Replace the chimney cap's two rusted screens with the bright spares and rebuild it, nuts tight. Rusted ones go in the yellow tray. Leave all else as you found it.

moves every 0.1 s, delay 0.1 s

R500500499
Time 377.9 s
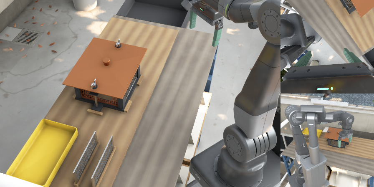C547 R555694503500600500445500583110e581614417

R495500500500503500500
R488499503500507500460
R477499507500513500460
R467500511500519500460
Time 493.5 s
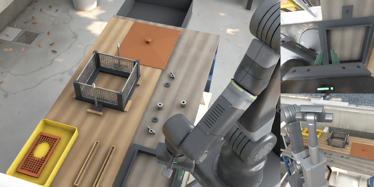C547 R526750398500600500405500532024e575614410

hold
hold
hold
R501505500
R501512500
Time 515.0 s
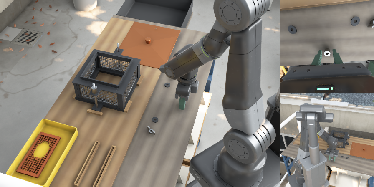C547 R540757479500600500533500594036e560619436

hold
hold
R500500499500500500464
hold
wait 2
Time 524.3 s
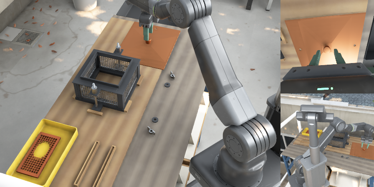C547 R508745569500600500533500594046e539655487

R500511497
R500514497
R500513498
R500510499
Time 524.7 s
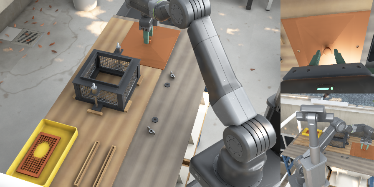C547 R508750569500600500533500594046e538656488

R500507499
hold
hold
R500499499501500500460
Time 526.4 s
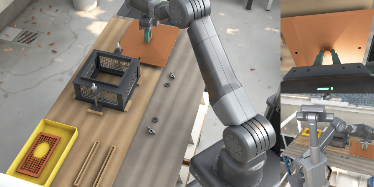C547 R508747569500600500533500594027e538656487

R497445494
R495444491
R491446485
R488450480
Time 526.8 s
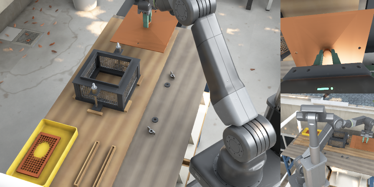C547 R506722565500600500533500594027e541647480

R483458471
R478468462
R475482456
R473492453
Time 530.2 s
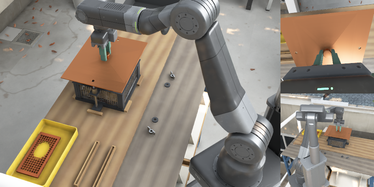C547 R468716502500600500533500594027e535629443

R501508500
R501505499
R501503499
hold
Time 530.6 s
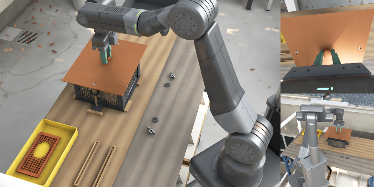C547 R469719502500600500532500595027e534630443

hold
hold
R501502500
R501506500
R501507499
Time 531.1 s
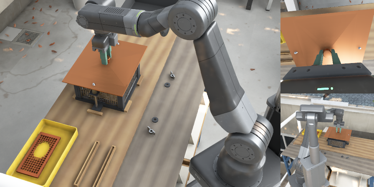C547 R469721502500600500532500595027e534630443

R501506499500500501519
hold
hold
R501500500
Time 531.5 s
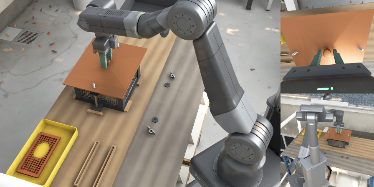C547 R469723502499600500532500595046e533630444

hold
hold
hold
R501490499
R503482499501501500492
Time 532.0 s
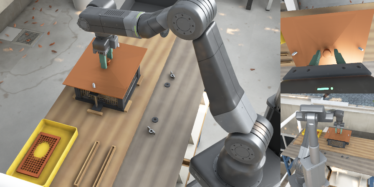C547 R469723502499600500532500595046e533630444

R512480500501507500500
R523483501500513500500
R536489503500520500500
R545496503500524500500
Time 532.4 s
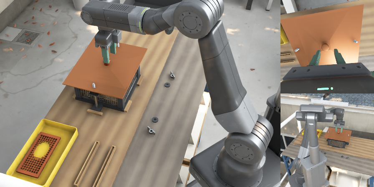C547 R473716502499600500541500591043e538627442

R548502504500526500500
R547504504500527499500
R544507503500528499500
R542509503500528500500
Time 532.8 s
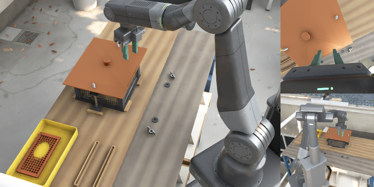C547 R493716504500600500572500569038e550622439

R541512503500527500500
R540516503500527500500
R537521502500527500500
R534526502500527499500
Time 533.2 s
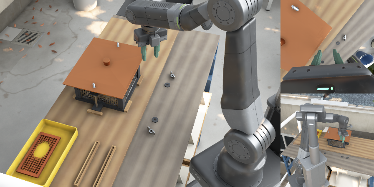C547 R511722506500600500594500534038e557620438

R530532502500527499500
R525537501500526500500
R518537500500524500500
R511535500500520500500
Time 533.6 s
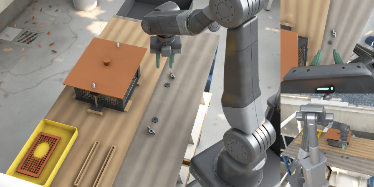C547 R524735507500600500600500494038e558620442

R505528500501514500500
R503520499501510500500
R501513499500506500500
R500509499500503500500
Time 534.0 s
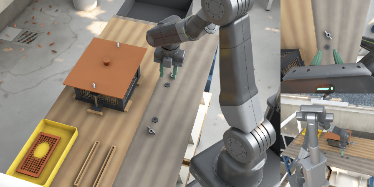C547 R527748507500600500595500470038e554623448

R500505499
hold
hold
hold
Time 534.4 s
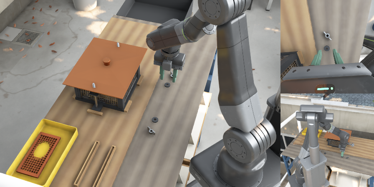C547 R527751507500600500595500468038e553624450

hold
hold
hold
R499499499
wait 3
R499507499
R499514499
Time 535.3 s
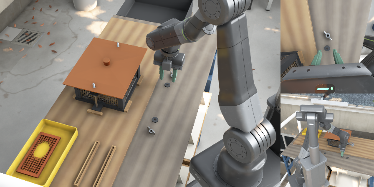C547 R527751507500600500595500468038e553624449

R499517499
R500515499
R500511499
R500507499
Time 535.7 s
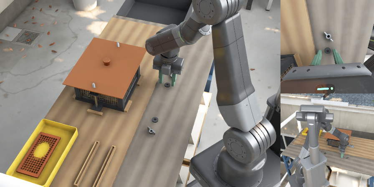C547 R526757507500600500595500468038e550627453

R500504499
hold
R500500499500500500462
hold
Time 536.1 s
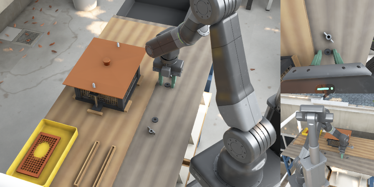C547 R526759507500600500595500468038e549627454

hold
hold
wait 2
R501492499
R500481499
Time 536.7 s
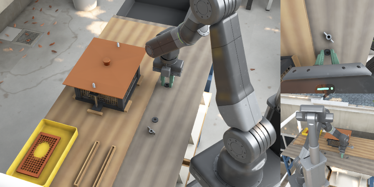C547 R526759507500600500595500468021e549628454

R498467500
R496458501
R493452502
R489450504
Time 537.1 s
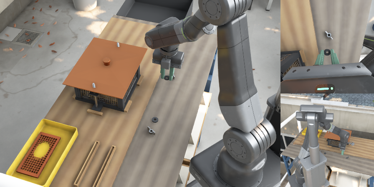C547 R526747508500600500595500468021e554623448

R484451507
R479453509
R472458512
R467463514
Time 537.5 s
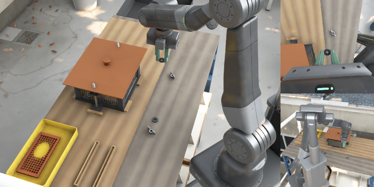C547 R519726511500600500595500468021e558620441

R462471517
R458477519
R455484520
R454489520
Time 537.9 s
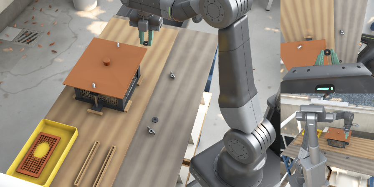C547 R503712518500600500595500468021e551623445

R458494519
R463497516
R471500512
R480503508
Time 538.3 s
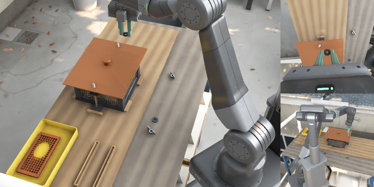C547 R484709527501600500595499468021e539631454

R489505505
R495506502
hold
hold
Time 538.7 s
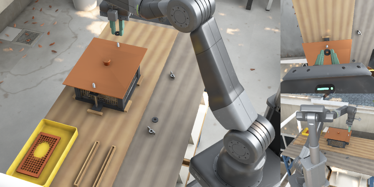C547 R478711530500600500595500468021e534635457

hold
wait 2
R501500499
hold
hold
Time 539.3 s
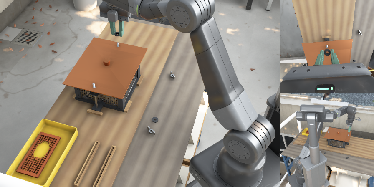C547 R478712530500600500595500468021e534635457

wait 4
R500505499
R499511499
R499516499
R500518499
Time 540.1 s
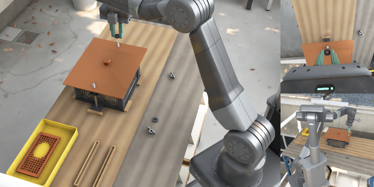C547 R478715530500600500595500468021e534636458

R501517499
R501514499
R501510499
R500506499
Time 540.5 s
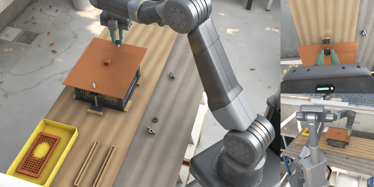C547 R478722529500600500595500468021e532637459

hold
R501500499
hold
hold
R500503499
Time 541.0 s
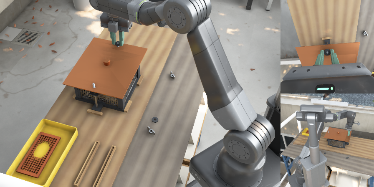C547 R478723530500600500595500468021e532637459

R500506499
R501507499
R501505499500500500517
hold
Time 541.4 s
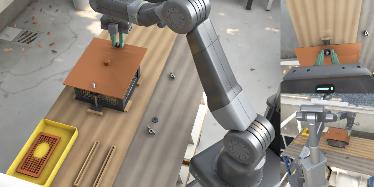C547 R478726529500600500595500468021e532638459

hold
hold
hold
hold
